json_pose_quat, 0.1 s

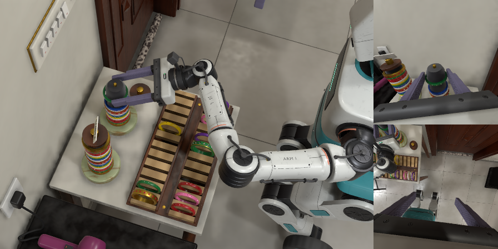R 408 -109 397, 0 0 -100, 0 -100 0, 128. L 714 230 179, 87 36 -34, 38 -93 -1, 70. Base. Camera 337 941 1531, 10 -45 -89, -94 -33 6
{"right": {"position": [0.408, -0.109, 0.397], "rotation": [0.000, -1.000, 0.000, 0.000], "gripper": 0.128}, "left": {"position": [0.714, 0.230, 0.179], "rotation": [0.112, -0.804, -0.156, -0.563], "gripper": 0.070}, "base": [0.000, 0.000, 0.000]}

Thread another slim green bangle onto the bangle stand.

{"left": {"position": [0.714, 0.230, 0.155], "rotation": [0.112, -0.804, -0.155, -0.563], "gripper": 0.061}}
